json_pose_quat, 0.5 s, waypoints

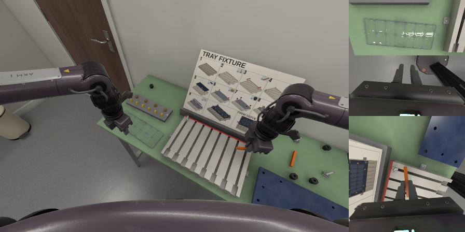R 369 -310 115, -1 0 -100, -99 13 1, 8. L 440 217 136, 0 0 -100, -57 -82 0, 18. Base. Head 0 54. Camera 128 -1 675, 59 0 -81, 0 -100 0
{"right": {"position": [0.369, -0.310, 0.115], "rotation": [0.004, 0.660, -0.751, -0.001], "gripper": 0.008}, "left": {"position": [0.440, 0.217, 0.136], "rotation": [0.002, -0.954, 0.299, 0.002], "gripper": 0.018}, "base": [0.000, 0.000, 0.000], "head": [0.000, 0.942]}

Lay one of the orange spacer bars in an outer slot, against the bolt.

{"right": {"position": [0.450, -0.159, 0.115], "rotation": [0.002, 0.848, -0.530, 0.001], "gripper": 0.000}, "left": {"position": [0.441, 0.218, 0.136], "rotation": [0.001, -0.954, 0.299, 0.001]}}
